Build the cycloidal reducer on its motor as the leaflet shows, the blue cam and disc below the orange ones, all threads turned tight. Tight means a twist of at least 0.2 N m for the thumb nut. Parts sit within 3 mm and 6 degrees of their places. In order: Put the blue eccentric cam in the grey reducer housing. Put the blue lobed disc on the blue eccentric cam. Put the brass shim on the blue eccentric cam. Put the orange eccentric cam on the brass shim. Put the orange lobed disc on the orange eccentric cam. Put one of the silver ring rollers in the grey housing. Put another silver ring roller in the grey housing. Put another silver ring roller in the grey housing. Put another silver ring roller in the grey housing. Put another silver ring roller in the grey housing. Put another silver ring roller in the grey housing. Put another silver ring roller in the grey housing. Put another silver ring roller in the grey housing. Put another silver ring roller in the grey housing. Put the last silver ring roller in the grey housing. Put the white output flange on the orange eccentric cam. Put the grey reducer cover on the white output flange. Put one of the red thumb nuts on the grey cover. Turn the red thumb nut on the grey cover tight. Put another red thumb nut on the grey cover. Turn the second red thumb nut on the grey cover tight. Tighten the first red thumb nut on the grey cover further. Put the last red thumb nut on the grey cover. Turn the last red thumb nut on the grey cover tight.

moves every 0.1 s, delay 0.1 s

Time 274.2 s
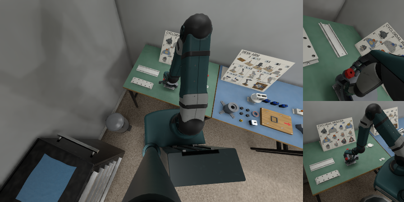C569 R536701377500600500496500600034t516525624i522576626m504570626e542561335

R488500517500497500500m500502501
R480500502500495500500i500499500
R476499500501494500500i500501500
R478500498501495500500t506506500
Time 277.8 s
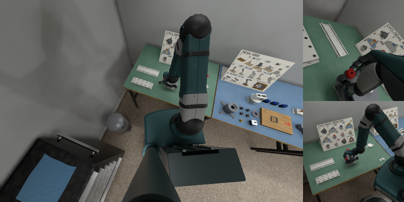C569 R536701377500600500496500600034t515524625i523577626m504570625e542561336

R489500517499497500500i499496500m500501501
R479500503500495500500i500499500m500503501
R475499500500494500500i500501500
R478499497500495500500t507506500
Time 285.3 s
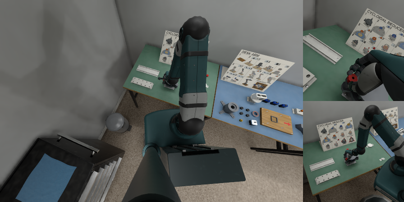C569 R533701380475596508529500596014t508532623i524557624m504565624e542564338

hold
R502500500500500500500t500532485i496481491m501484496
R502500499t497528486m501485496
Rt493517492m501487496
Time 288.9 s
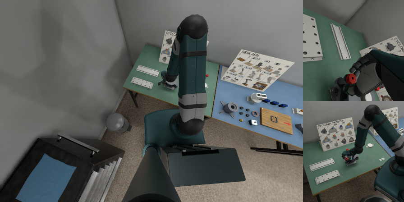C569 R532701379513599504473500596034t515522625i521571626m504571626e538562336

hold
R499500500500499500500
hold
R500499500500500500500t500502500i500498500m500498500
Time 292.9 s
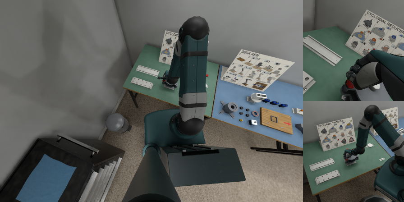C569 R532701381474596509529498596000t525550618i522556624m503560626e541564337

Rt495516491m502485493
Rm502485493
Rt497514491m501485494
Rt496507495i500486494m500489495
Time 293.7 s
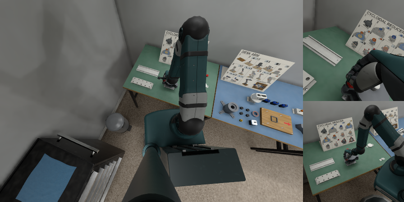C569 R532700381474596509529499596010t522540619i520564626m504566625e541564338

Rt492479503i500505500m500504500
Rt498495501i500500499
Rt500502501m500499500
Rt501505500
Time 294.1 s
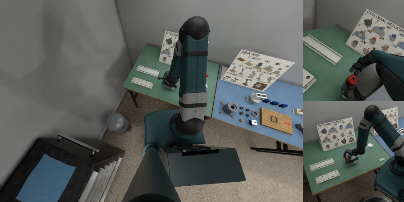C569 R532701380474596509529499596041t514516623i520573627m504572625e541564338

Rt501504500
hold
Ri501499499
Rt500501501
R502500499499499499500t500501501
R503500498498496496500
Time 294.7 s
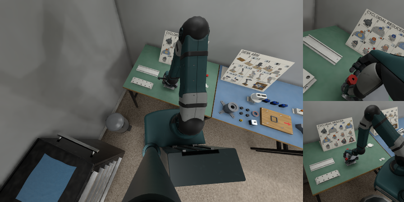C569 R532701380474596509529499596035t515521624i521572625m504572625e541564338

R502500499497489491500
R499500500497482487500
R497500501498479485500
R497500501499478485500
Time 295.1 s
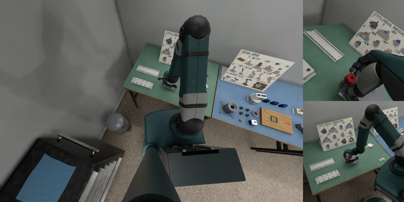C569 R533701380484599502515500599035t515522624i521572625m504572625e541563337

R497501500500482488500
R498500500501487491500
R499500499500493495500
hold
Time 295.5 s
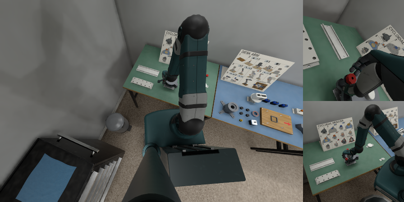C569 R533701380502600500490500600035t515522624i521572625m504572625e539562336

R500500500500500500500
hold
Rt500504500i500497500m500497500
Rt500505500i500495500m500495500
Rt500505500m500495500
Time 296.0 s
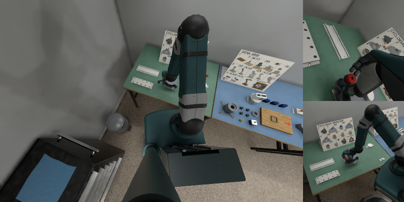C569 R533701380503600500488500599033t515523624i521571625m504571625e539562336

Rt500505500i500495500m500495500
Rt500504500i500495500m500495500
Rt500504500i500495500m500495500
Rt500504500i500495500m500500499
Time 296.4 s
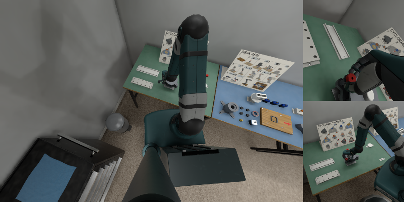C569 R533701380503600500488500599021t515529624i521565625m504565626e539562336

Rt500510497i499494498m500496498
Rt502523491i499486494m501491496
Rt503529488i499482493m501488496
R500500500t502524491i499485494m501490496
Ri499485494m500489496
R500500500
R500500500500501501500i499485495
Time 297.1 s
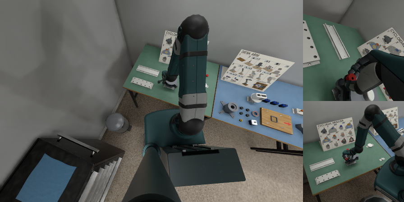C569 R532702380503600500488500599016t515532624i522562625m504564625e539562336

R501500500500504502500
R501500500500507505500
R501500500499510507500
R502500500500512508500t503525490
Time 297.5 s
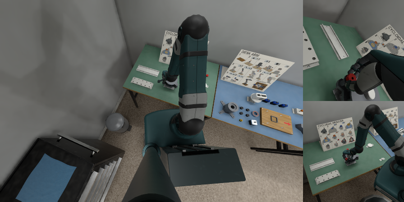C569 R532702380499600500495500600016t515532624i522561625m504564625e540562336

R502500500500514509500t505528488i498484493
R502500499501515510500t506531486i498481492m501487495
R503499500501515510500t507534484i498479491m501486494
R503499500501514510500m501485494
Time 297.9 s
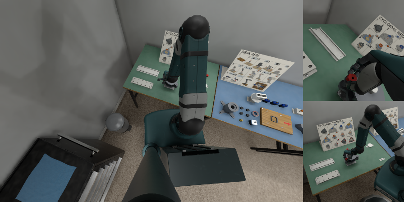C569 R533701380485599502514500599015t512532624i523561625m504565625e541563337

R503500500502512509500t509533484
R502500499502510507500t510534484
R502500499501507505500
R501500500500504503500t512534484
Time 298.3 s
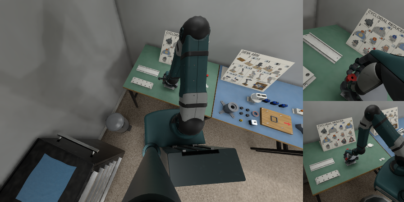C569 R533701380475597508528500596014t510532623i526558624m504565625e542564338

R501500500
R501500500500501501500t514534484i494482491
hold
hold
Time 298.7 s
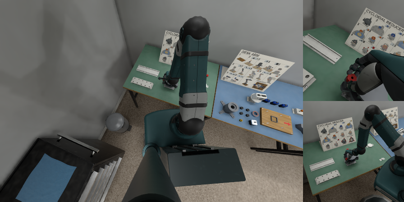C569 R533701380474596508530500595015t510532624i524559625m504564625e542564338

R501500500500500500500t515535483
hold
hold
Rt517535483
R501500500500500500500
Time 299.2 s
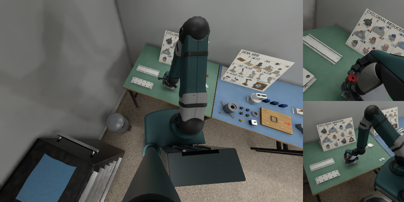C569 R532701380474596508529499596015t510532623i522560625m503565625e541564338

hold
R501500500t518535483
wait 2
Rt512521493i499488496m501492498
Rt501502500i500499500m500499500
Rt500498500i500502500m500502500
Rt500496500i499504500m500504500
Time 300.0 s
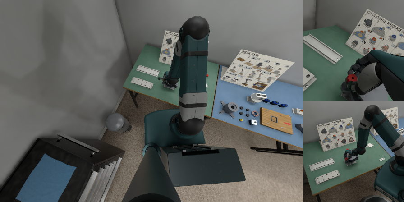C569 R532701380475596508528499596017t509531624i523561625m503566625e541564338

Rt502490500i500509500m500509500
Rt505490500i499510500m501510501
Rt505494501i499509500m501509501
Ri499503500m501507501
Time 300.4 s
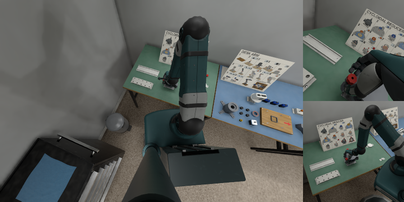C569 R532701380474596508529499596036t512522624i522570625m504574625e541564338

Rt502501500
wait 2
Rm500501500
hold
Rt500499500i500501500m500496500
R501500500499501501500
R502500499499502501500m499495500
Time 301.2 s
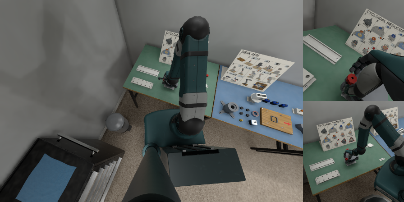C569 R532701380474596508529499596038t515522624i521572625m505577625e541564338

Rm499496500
R501497500m499497501
R501489501
R508482508500499498500m500500501
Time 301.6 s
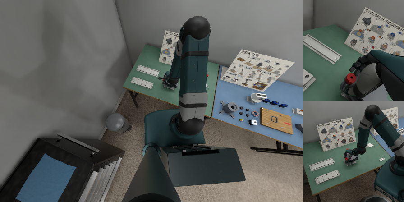C569 R533701380474596508531500595036t515521624i521573625m504572625e542563337

R522482520498498494500m500501499
R534487531497496491500
R542493537497494489500
R542500536497494489500
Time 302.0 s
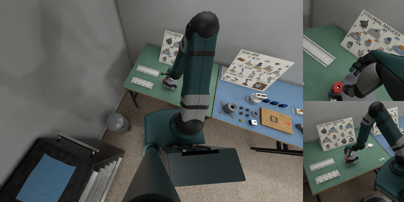C569 R541695387480598505528500596036t515521624i521573625m504572625e546558334

R537509530498494490500
R527516521499495493500
R514519511
R505516503
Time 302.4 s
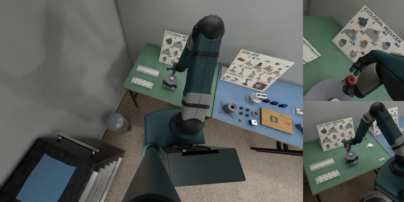C569 R555697399494600501520500598037t515521624i521573625m504572625e553563337

hold
R501502499500500500500
hold
R500500500
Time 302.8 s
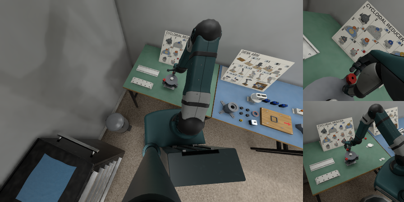C569 R557702400495600501520500598037t515521624i521573625m504572625e554567339

Rt500504500i500495500m501496500
hold
Rt500504500i500495500m500496500
Rt500503500i500495500m500496500
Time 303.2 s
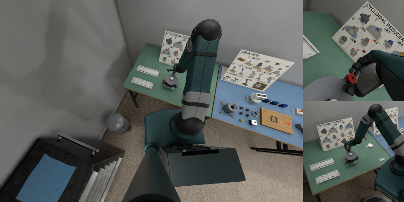C569 R557702400495600501520500598030t515524624i521568625m504569625e554567339

Rt500503500i500495500m500496500
Rt500503500i500495500m500496500
Rt500504500i500497500m500501500
Ri500500499
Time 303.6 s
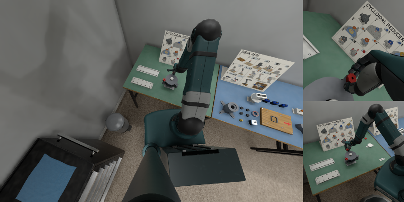C569 R557702400495600501520500598022t515528624i521564626m504566625e553567339

Rt500504500i500501499
Rt500504500
Ri500497500m500499500
Rt501511497i499491498m500496499
Rt502515495i499488497m500495499
Rt502517494i499488496m500495498
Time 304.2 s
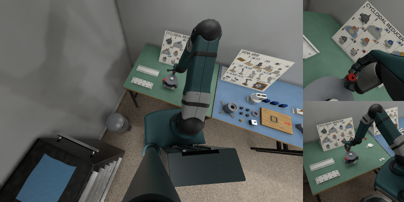C569 R557702400495600501520500598018t515532624i521564625m504566625e554567339

Rt502520493i499486496m500494498
Rt502523491i499484494m500493497
R501500500500501500500
R502500500501503502500t503526490i499482493m501491497
R502500500501506504500t503529488i499480493m501490497
R502500500502509506500t504532485i499478491m501489496
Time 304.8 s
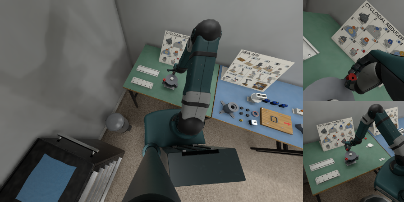C569 R557702400493600502522500598016t515532624i521562625m504565624e554567339

R503500499502512508500t505534483i499477490m500488495
R503500499503514509500i498478490
R503499499504514510500
R503499500505514510500t506533484i494480491
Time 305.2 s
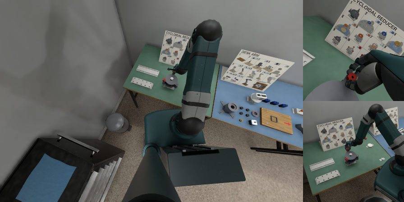C569 R557702400482598507538500593015t513533623i524560625m503565624e555567339

R504499499505514510500
R505499498505513510500
R505500498505512508500
R505500498504509506500t513533484m502486495
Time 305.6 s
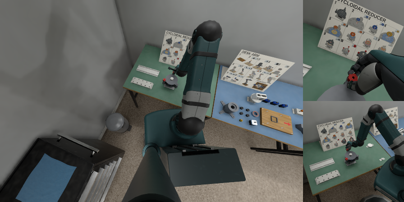C569 R557701400472594518554500584015t509534623i522560625m503567624e555568340

R505499498503506504500
hold
Rt515533484i498479490
hold
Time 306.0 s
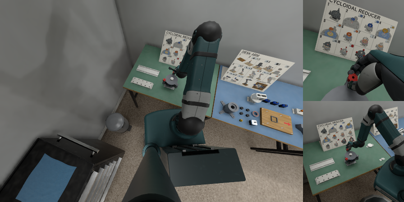C569 R557701400469592522558500581015t508534623i522560625m504567625e556569340

hold
R501500500500500500500t516533484
hold
Rt517533484
hold
